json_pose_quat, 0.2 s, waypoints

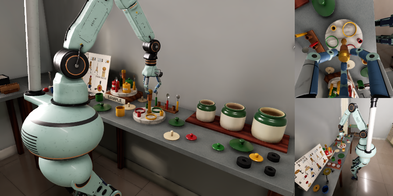R 385 -130 929, -1 0 -100, -65 76 0, 37, tips 0 -26 146, 24 13 147, -23 13 146. Base. Camera -556 -777 1322, 76 54 -36, 58 -81 2
{"arm": {"position": [0.385, -0.130, 0.929], "rotation": [0.003, 0.343, -0.939, -0.001], "gripper": 0.037, "thumb": [0.000, -0.026, 0.146], "index": [0.024, 0.013, 0.147], "middle": [-0.023, 0.013, 0.146]}, "base": [0.000, 0.000, 0.000]}

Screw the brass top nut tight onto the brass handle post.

{"arm": {"position": [0.385, -0.129, 0.929], "rotation": [0.003, 0.339, -0.941, -0.001], "gripper": 0.028, "thumb": [0.000, -0.021, 0.146], "index": [0.019, 0.010, 0.146], "middle": [-0.020, 0.011, 0.146]}}
